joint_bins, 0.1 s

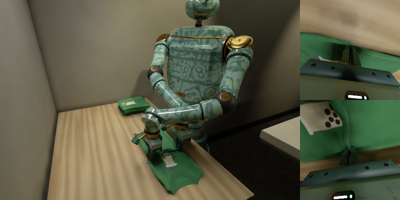R joints 64 -23 -105 49 -135 83 73, 361 166 16, 1 0 -100, -29 -96 0, 7. L joints 57 18 -73 67 84 -94 -123, 507 122 17, 1 -1 -100, -30 -95 1, 7. Torso joints 394. Base. Camera 898 546 560, -61 -68 -40, -74 67 0

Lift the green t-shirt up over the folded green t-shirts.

128 128 128 128 128 128 128 13 128 128 128 128 128 128 128 13 128 128 128 128
